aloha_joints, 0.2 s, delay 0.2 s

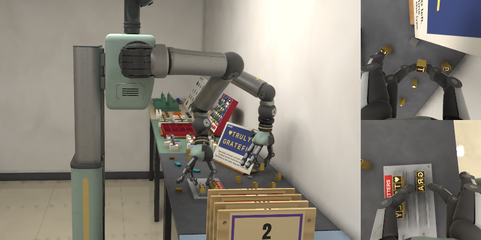R joints 91 -12 -131 103 -76 7 21, 328 -89 56, -5 -50 -87, -100 0 6, 29, tips 0 -25 145, 23 84 142, 0 22 147, -23 89 140. L joints 87 5 -115 56 -67 14 -18, 616 72 78, -5 -2 -100, 95 32 -5, 15, tips 0 18 144, 23 -81 144, 0 -15 146, -23 -87 141. Torso joints 812. Base. Camera 52 -1687 611, 11 98 -19, 99 -11 2
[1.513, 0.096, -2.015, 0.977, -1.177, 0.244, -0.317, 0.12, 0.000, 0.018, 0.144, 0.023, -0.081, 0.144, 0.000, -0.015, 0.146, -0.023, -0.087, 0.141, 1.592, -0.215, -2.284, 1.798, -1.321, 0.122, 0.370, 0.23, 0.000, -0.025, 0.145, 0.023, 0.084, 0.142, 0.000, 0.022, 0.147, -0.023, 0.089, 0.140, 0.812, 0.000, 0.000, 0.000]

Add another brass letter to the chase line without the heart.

[1.521, 0.094, -2.028, 0.991, -1.168, 0.252, -0.301, 0.00, 0.000, 0.007, 0.140, 0.023, -0.080, 0.144, 0.000, 0.001, 0.140, -0.023, -0.088, 0.141, 1.671, -0.086, -2.284, 1.864, -1.262, 0.069, 0.242, 0.31, 0.000, -0.030, 0.145, 0.023, 0.102, 0.130, 0.000, 0.027, 0.147, -0.023, 0.099, 0.132, 0.811, 0.000, 0.000, 0.000]
